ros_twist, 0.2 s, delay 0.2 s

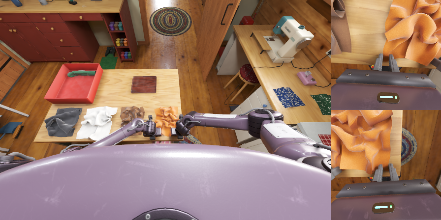R 327 -87 14, 9 5 -99, 4 -100 -5, 18. L 323 76 14, 8 -5 -100, 3 -100 5, 18. Base. Head 0 63. Camera 92 0 840, 47 0 -89, 0 -100 0

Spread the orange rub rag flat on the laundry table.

right_twist: {linear: {x: 0.000, y: -0.004, z: 0.000}, angular: {x: 0.00, y: 0.00, z: 0.00}}
right_gripper: {position: 0.012}
left_twist: {linear: {x: -0.003, y: 0.000, z: 0.005}, angular: {x: 0.04, y: 0.00, z: 0.00}}
left_gripper: {position: 0.013}
cmd_vel: {linear: {x: 0.000, y: 0.000}, angular: {z: 0.00}}
head: {pan: 0.00, tilt: 0.00}
